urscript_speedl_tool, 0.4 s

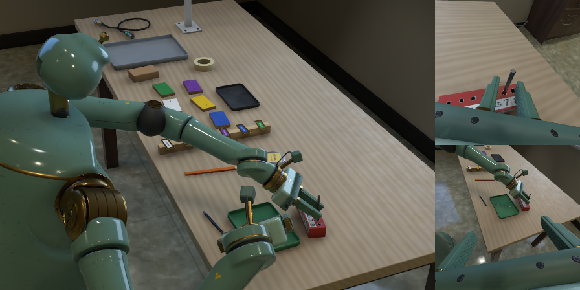R 83 829 1006, 13 50 86, 93 -35 6, 110. L 260 1045 1345, 81 55 -22, -25 -1 -97, 28. Camera 1107, 0 53 85, 100 -1 0

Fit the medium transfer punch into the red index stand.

speedl(in_tool([0.000, 0.000, 0.000, 0.00, 0.00, 0.00]), a=5) # right
rq_move(0) # right
speedl(in_tool([0.000, 0.000, 0.001, 0.00, 0.00, 0.00]), a=5) # left
rq_move(255) # left
